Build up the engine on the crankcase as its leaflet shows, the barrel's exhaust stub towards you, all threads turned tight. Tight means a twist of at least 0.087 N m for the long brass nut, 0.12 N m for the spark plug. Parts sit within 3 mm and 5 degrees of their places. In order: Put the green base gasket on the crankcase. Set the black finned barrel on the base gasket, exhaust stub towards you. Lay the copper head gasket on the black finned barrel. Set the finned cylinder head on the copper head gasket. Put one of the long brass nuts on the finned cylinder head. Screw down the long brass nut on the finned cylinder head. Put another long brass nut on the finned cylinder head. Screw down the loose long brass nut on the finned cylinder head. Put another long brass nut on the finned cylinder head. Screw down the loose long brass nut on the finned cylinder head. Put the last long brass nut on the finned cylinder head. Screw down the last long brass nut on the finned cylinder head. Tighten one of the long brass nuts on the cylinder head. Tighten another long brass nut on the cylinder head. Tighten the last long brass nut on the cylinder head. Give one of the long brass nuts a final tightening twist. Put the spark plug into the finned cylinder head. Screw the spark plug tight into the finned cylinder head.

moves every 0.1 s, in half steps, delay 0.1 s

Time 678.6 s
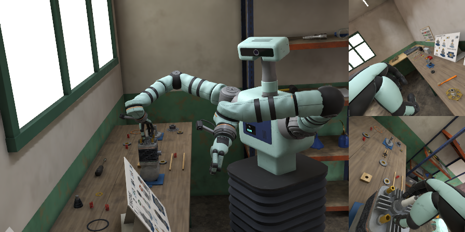C517 R456664717500600500541500591038t512515604i519566605m505565606e498600744 L519621502469591472500529596013t514479591i514443591m506464562e608582532

R506498502500400500500i500499500
R504496500500400500500t501503500i500498500m500497500
R504496502498402499500t500509500i500492500m500492500
R504496502498408499500t500511500i500489500m500488500
R504496502500444500500t500502500i500496500m500497500
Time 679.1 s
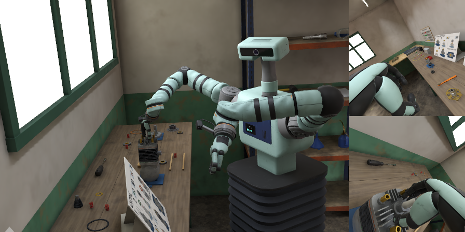C517 R456663717500600500447500585032t513517604i520563605m505562605e510598756 L519621503469591472500530596013t514479591i514443591m506464562e608582532

R504498502500482500500t501507498i499498499m500497498
Rt502518494i499493498m500492496
R501498498t504530486i498486495m500486493
R503498499t503528486i498486495m500485493
Rt504529486i498484495m499483493
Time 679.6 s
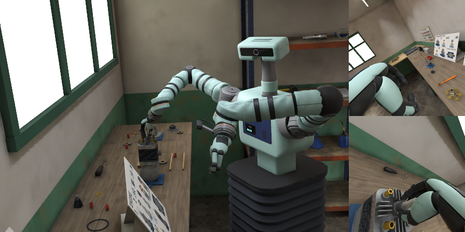C517 R457664717500600501427500568015t513528603i520556604m505556604e515598760 L519621503469591472500530596013t514479591i514443591m506464562e608582532

Rt504527486m499483493
R501498498500504500500t504525488i498485495m499484494
R501498498500522500500t503518493i499489497m501489496
R501498498499542502500t504522490i498487496m501487495
R501500498499552502500t505525488i498486495m500485494
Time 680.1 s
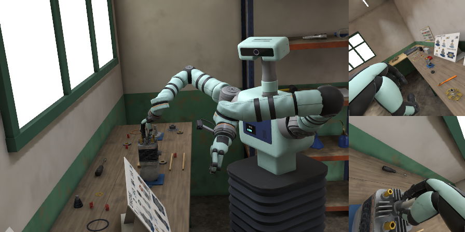C517 R457664717500600501432500573014t512529603i520555605m504555604e513598759 L519621503469591472500530595013t514479591i514443591m506464562e608582532

R501500498500554500500t507529485i498485494m499483492
R503500499500552500500
R504498500500548500500t512528486
R504498500500532500500
Rt515527485m500482491
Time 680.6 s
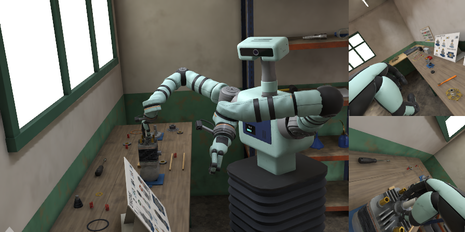C517 R456664717499600500472500596012t505530602i521552604m504556605e505599752 L519621503469591472500530596013t514479591i514443591m506464562e608582532

hold
hold
R508496501498498499500t507520491i497491497m500485494
R508496501498494499500t502507498i499497499m500494498
R508496501500492500500t499499500i500501500m500501500
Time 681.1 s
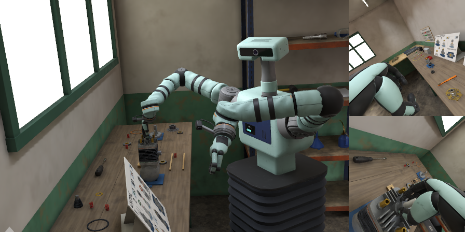C517 R456664717500600500475500597011t512531602i521552604m504557605e505599752 L519621503469591472500530596013t514479591i514443591m506464562e608582532

R508494501500490500500t499499500
R506494501500490500500t499498500i500501500m500502500
R506496501500486500500t499498500i500501500m500502500
R506496502500462500500t499492500i500505500m500505500
R503496503500436500500t500488501i500510500m501507500
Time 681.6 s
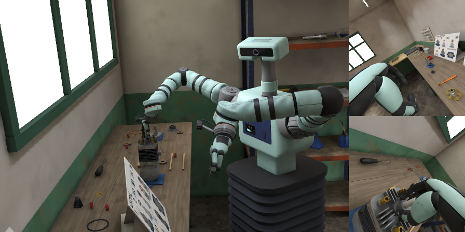C517 R456664717500600500464500593018t512528603i522555604m504560605e506599753 L519621503469591472500530596013t514479591i514443591m506464562e608582532

R505496504500424500500i499512501m501505500
R506496502500420500500t501493501i498506501m501501500
R504498502500420500500t501496501i498501501
R501498503500426500500i499498500
R501496503498456499500
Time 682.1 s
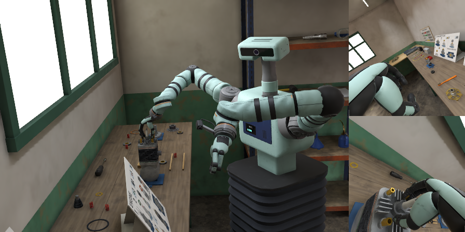C517 R457663717500600501412500548037t512516604i520566605m505565605e520598764 L520621503469591472500530596013t514479591i514443591m506464562e608582532

R502496501497486501500
hold
R502498501500500500500t500503500i500498500m500497500
Rt500509500i500492500m500492500
Rt500512500i500489500m500489500
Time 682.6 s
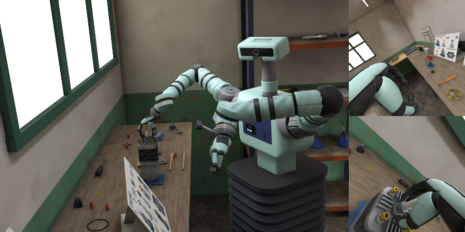C517 R457663717500600500405500530037t512515604i520564605m505564605e525598767 L519621503469591472500530596013t514479591i514443591m506464562e608582532

Rt501504499i500498500m500498499
Rt502515495i499493498m500493497
Rt503525490i498489496m500488494
Rt504532485i498483494m500483493
Rm499484493
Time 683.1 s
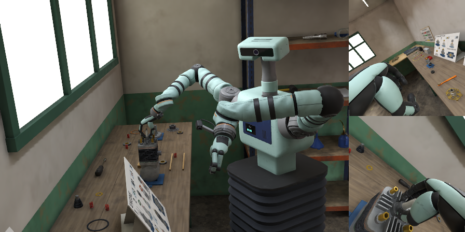C517 R457664718500600500405500530015t514528602i519555604m505556604e525598767 L519621503469591472500530596013t514479591i514443591m506464562e608582532

Ri498485495m499483493
hold
R502498501t503528485m500482492
Rt503527486i498487495m499483492
Rt503525488i498489496m499484493
Rt502523489i499490496m499485494
R504500502t502521491i499491497m501486495
Rt502520491
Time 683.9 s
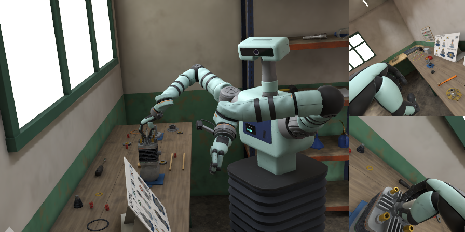C517 R457664717500600500405500530013t513529603i520553604m504555605e525598767 L519621502469591472500530596013t514479591i514443591m506464562e608582532

R502500501500504500500t503523489i498490496m500485493
R502500501500522500500t503527487i498488496m499483492
R502500501500542500500t504530485i497485495m499480491
R502500501500550500500
R502500501498552499500
